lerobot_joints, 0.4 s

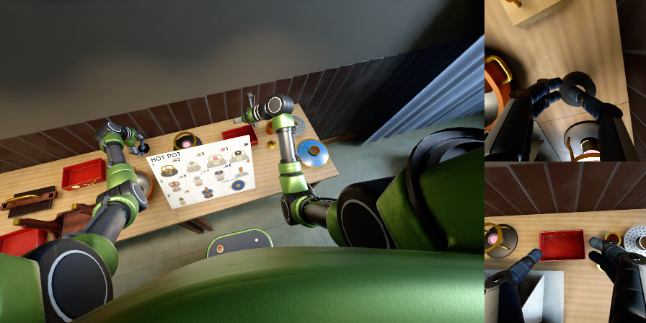R joints 2 10 108 45 -90 79, 622 -151 243, 57 7 -82, 12 -99 0, 71, tips 0 -45 145, 12 44 146, -12 44 146. L joints 19 32 53 26 -59 130, 674 394 73, -6 5 -100, 92 -38 -7, 8, tips 0 13 145, 12 -13 147, -12 -13 147. Torso joints 722. Base. Camera 96 -12 907, 43 -10 -90, -22 -98 0
{"right_j1.pos": 2.1, "right_j2.pos": 9.7, "right_j3.pos": 108.1, "right_j4.pos": 44.6, "right_j5.pos": -90.1, "right_j6.pos": 79.4, "right_grip.pos": 57, "right_thumb_x.pos": 0.0, "right_thumb_y.pos": -44.7, "right_thumb_z.pos": 145.0, "right_index_x.pos": 11.5, "right_index_y.pos": 43.7, "right_index_z.pos": 146.2, "right_middle_x.pos": -11.5, "right_middle_y.pos": 43.8, "right_middle_z.pos": 146.4, "left_j1.pos": 19.3, "left_j2.pos": 32.2, "left_j3.pos": 53.3, "left_j4.pos": 26.0, "left_j5.pos": -58.9, "left_j6.pos": 129.7, "left_grip.pos": 7, "left_thumb_x.pos": 0.0, "left_thumb_y.pos": 12.7, "left_thumb_z.pos": 144.8, "left_index_x.pos": 11.5, "left_index_y.pos": -12.8, "left_index_z.pos": 146.6, "left_middle_x.pos": -11.5, "left_middle_y.pos": -12.8, "left_middle_z.pos": 146.7, "t1.pos": 722.3, "forward.pos": 0.0, "left.pos": 0.0, "turn_left.pos": 0.0}

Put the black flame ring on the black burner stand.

{"right_j1.pos": 2.1, "right_j2.pos": 9.7, "right_j3.pos": 108.2, "right_j4.pos": 44.6, "right_j5.pos": -90.1, "right_j6.pos": 79.4, "right_grip.pos": 57, "right_thumb_x.pos": 0.0, "right_thumb_y.pos": -45.5, "right_thumb_z.pos": 144.9, "right_index_x.pos": 11.5, "right_index_y.pos": 44.1, "right_index_z.pos": 146.2, "right_middle_x.pos": -11.5, "right_middle_y.pos": 44.1, "right_middle_z.pos": 146.4, "left_j1.pos": 9.2, "left_j2.pos": 32.8, "left_j3.pos": 63.3, "left_j4.pos": 21.1, "left_j5.pos": -76.3, "left_j6.pos": 128.2, "left_grip.pos": 0, "left_thumb_x.pos": 0.0, "left_thumb_y.pos": 3.9, "left_thumb_z.pos": 141.6, "left_index_x.pos": 11.5, "left_index_y.pos": -4.0, "left_index_z.pos": 143.5, "left_middle_x.pos": -11.5, "left_middle_y.pos": -4.0, "left_middle_z.pos": 143.5, "t1.pos": 722.3, "forward.pos": 0.0, "left.pos": 0.0, "turn_left.pos": 0.0}
